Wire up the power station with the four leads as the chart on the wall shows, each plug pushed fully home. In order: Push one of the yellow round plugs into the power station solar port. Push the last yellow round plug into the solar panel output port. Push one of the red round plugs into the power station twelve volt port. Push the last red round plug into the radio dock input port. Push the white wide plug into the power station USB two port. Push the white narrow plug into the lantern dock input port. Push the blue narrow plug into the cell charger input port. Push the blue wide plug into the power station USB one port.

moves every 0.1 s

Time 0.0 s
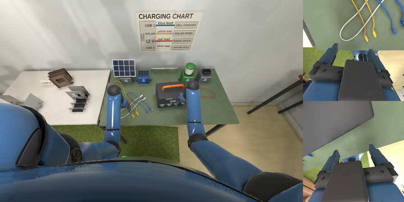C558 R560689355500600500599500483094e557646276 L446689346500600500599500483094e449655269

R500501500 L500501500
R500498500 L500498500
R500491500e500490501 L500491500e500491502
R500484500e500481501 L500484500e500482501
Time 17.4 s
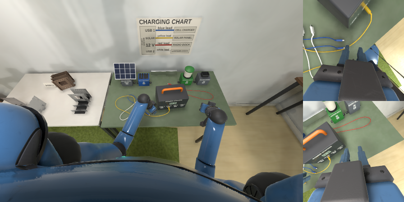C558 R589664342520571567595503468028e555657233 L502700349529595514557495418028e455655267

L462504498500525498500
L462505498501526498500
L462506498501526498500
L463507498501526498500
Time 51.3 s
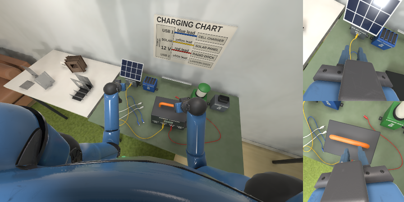C558 R541649335491587548598499521028e554656246 L446662384500570572600502498028e449655268

R517499558500485498500
R517512557499486499500
R517524554498486499500
R517533551497486498500
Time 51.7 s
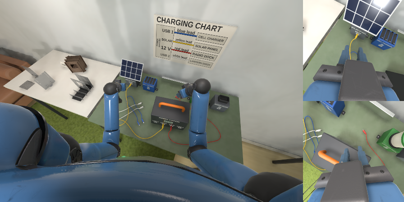C558 R548656359482589542590498543028e556651266 L446662384500570572600502498028e448655269

R515540547496486498500
R514545543496486499500
R513549539497487499500
R511550536497487498500
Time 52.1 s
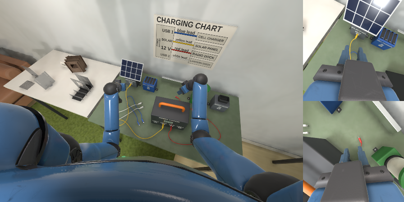C558 R555675378476592532579500561028e560644280 L446662384500570572600502498028e448655268

R508549529498488498500
R504546521499490499500
R502539513499492499500
R500528507500495499500
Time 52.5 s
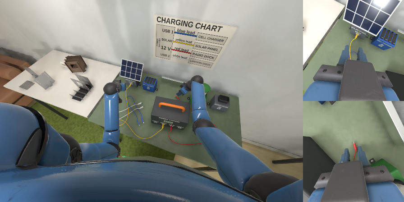C558 R557691386473593526570501572028e563635291 L446662384500570572600502498028e448655268

R499517502501498499500
R499507500
hold
R499501500500500500500
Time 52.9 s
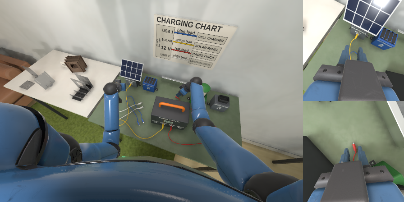C558 R557695387473593526568499573028e563635292 L446662384500570572600502497028e448655269

R499504500500499500500
R500515501499495500500
R500526502499492500500
R501526502500494500500
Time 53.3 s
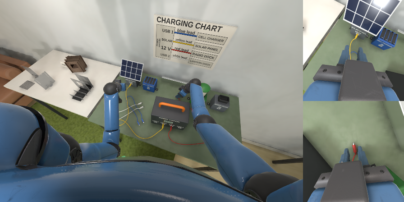C558 R556700387471593523563500578028e563632296 L446662384500570572600502497028e448655269

R501521501
R500515500
R500510500
hold
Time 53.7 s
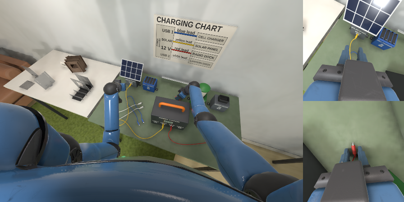C558 R557707387471593523562500579028e564629298 L446662384500570572600502497028e448655269

hold
R500502501
R500502501500500500472
hold
hold
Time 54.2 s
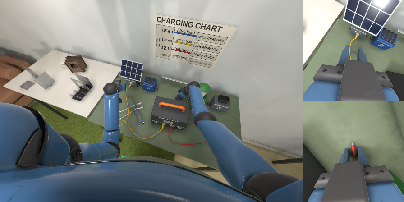C558 R557707387471593523562500579028e564629298 L446662384500570572600502497028e448655268

hold
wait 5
R500502501
hold
hold
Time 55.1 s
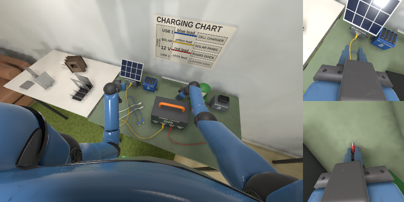C558 R557707387471593523562500579011e564629298 L446662384500570572600502497028e448655269

R500498502
R500494501
R500488501
R500484500
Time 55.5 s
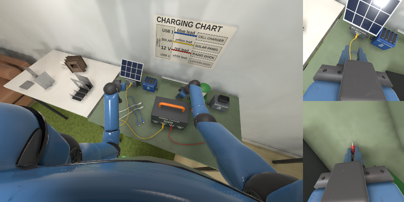C558 R557704387471593523562500579011e564630297 L446662384500570572600502497028e448655268

R502481499499503499500
R504479496498508497500
R508473490497513496500
R512466483497517496500
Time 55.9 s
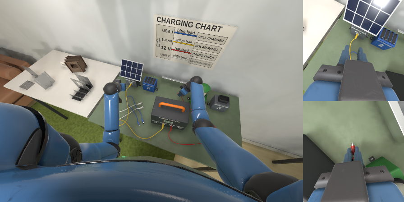C558 R559691384479595524573499569011e562635291 L446662384500570572600502497028e448655268

R518466474498522496500
R524471467499526496500
R533479463500528497500
R541486462501528499500
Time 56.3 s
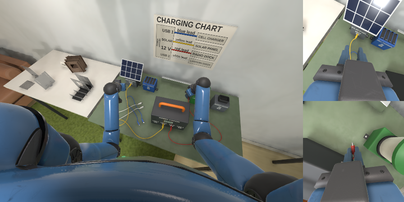C558 R569680371492595529591495540011e562645278 L446662384500570572600502497028e449655269

R546496464501527501500
R550504466501526501500
R553509471502525501500
R554512477503524501500
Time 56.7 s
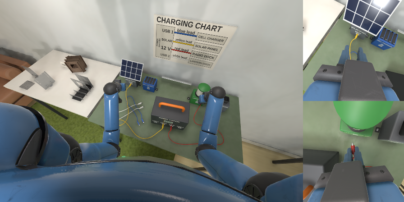C558 R590679357503595533600497502011e565650265 L446662384500570572600502497028e448655269

R552513483503523501500
R548512487503520501500
R538510491503516501500
R527507494502512500500
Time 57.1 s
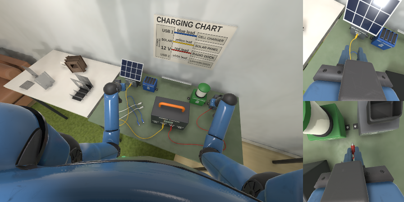C558 R612684350511593535595500469011e569651261 L446662384500570572600502497028e448655269

R514504497501506500500
R504502499
hold
hold
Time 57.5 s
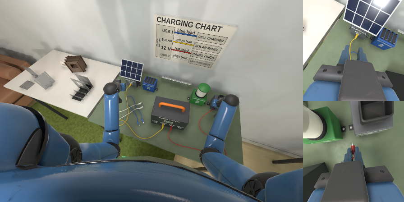C558 R615685350513593535594500466011e570651261 L446662384500570572600502497028e448655269

R500501500
hold
R500501499
hold
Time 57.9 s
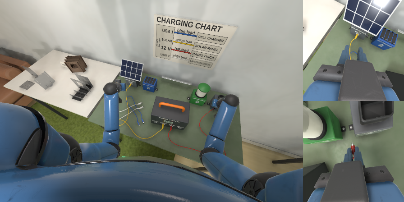C558 R614685350513593535594500467011e570651261 L446662384500570572600502497028e448655269

hold
hold
R515512494
R529522489
R531524490
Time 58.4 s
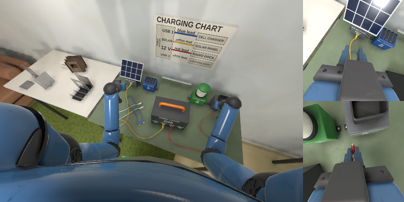C558 R619688348512593535594500467011e572651260 L446662384500570572600502497028e449655268

R526520494
R519516499
R513513502
R508510505
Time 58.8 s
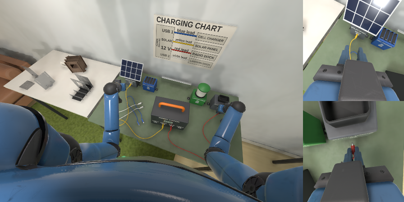C558 R629697346512593535594500467011e575650261 L446662384500570572600502497028e448655269

R505507505
R503504503
R502502501
hold
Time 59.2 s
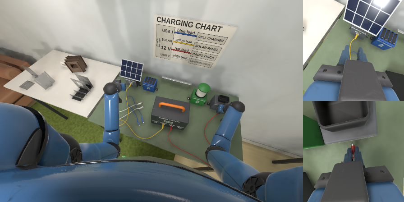C558 R631699348512593535594500467011e577649263 L446662384500570572600502497028e448655268

hold
hold
R500501503
R501501505
R503501506
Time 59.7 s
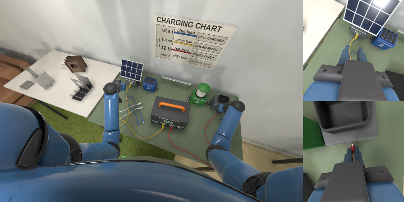C558 R631698349513593535594500467011e577649264 L446662384500570572600502497028e448655269

R503501507
R502501507
R502501507501500499500
R502501507
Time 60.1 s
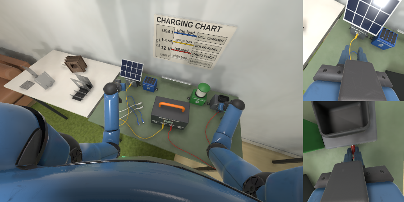C558 R632699351512593534594500466011e578648266 L446662384500570572600502497028e449655269

R502501507
R502501507
R502501507
R502500508
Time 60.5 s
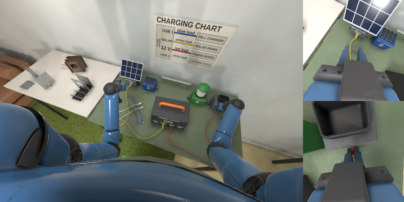C558 R633699351513593534594499466011e579647267 L446661384500570572600502497028e449655269

R502500507
hold
R502500507
hold
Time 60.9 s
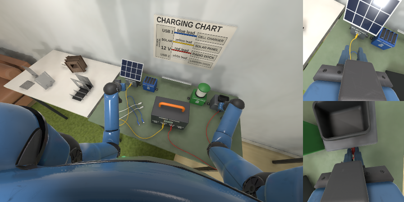C558 R633699352513593534594499466011e579647267 L446661384500570572600502497028e449655269

R502500508
hold
hold
R500502501501500500500
R499501501502500500517
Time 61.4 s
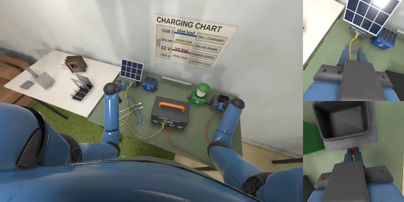C558 R633699352513593534594499466011e579647267 L446661384500570572600502497028e448655269

hold
R499500502
hold
hold
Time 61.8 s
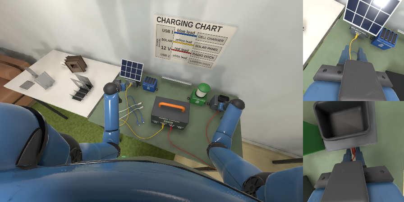C558 R632698352513593535594500466023e578647266 L446662384500570572600502497028e448655269

hold
hold
hold
hold
hold
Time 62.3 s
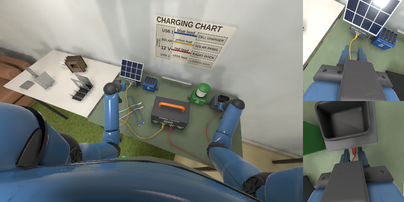C558 R632698352513593535594500466028e578647266 L446662384500570572600502497028e448655269

hold
R500502499
hold
hold
hold
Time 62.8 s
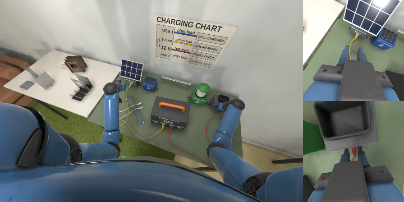C558 R632699351513593535594500466028e578648266 L446662384500570572600502497028e448655269

R499496497
R498490494
R497485491
R496482489 L501502499499501500500
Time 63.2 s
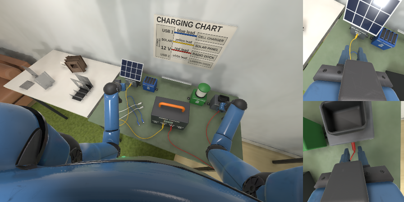C558 R631693348513593535594500466028e577649264 L446662384500570572600502497028e448655268

R495483490502500499500 L507507498497505502500
R494487493504500498500 L514513497493511505500
R491485495505501497500 L523519495489517508500
R487482497506501497500 L528524494486521510500
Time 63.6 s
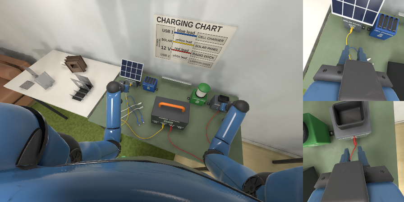C558 R628685345516590541594499465028e573651259 L454668382507579561597510477028e449655271

R485480500508501496500 L530527493485523510500
R484478503508500496500 L531528491484525510500
R483477504508500496500 L531527490483525511500
R483478504509500496500 L529526490483525511500
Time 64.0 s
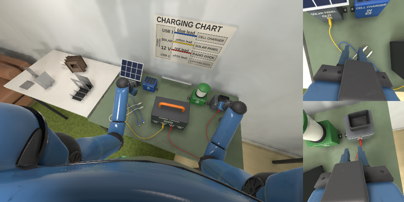C558 R622676346521584550593497465028e568654253 L466678379511591540582514445028e452652280

R482479505509500496500 L528527491484525510500
R483478506509501497500 L526527491484525510500
R484479505508501497500 L521525491485524509500
R485481505507500497500 L516523492486521508500
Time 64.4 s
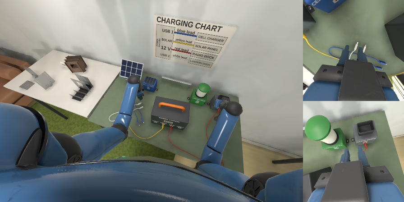C558 R613665348527575561593497463028e563655248 L477691374506599510550506414028e457648290

R488486504506500497500 L510520495489516507500
R492490502504500498500 L505515497493512505500
R496495501 L502508498496506502500
hold
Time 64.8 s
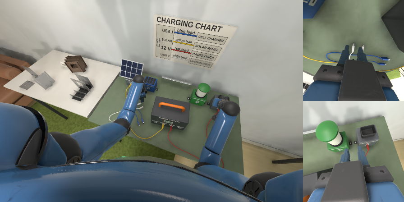C558 R610661349528571565593496463028e562656246 L480696373500600500536500407028e460645295

L500501500500500500500
R500501499501500500500
hold
hold
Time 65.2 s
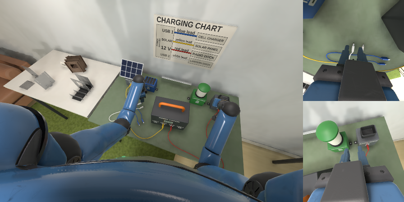C558 R610661349528570565593497463028e561656246 L480696373500600500536500407028e460645296

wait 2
R500501501
L500501501
R500501501
hold
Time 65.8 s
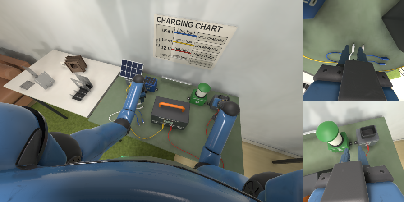C558 R610661350528570565593497463028e562656246 L480696373500600500536500407028e460644296

hold
hold
L501515499500497500500
L501527499500494500500
L500527499500495500500
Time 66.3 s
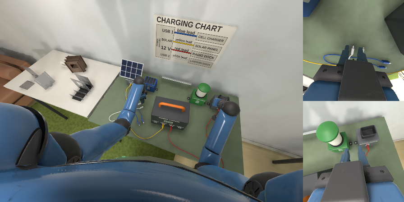C558 R610661350528570565593497463028e562656246 L480702373500600500541500409028e460645296

L500520500
L500514500
L500510500
hold
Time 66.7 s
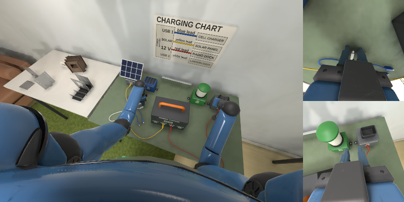C558 R610661349528570565593497463028e562656246 L480708373500600500542500409028e460645296

hold
L500501500500500500472
hold
hold
hold
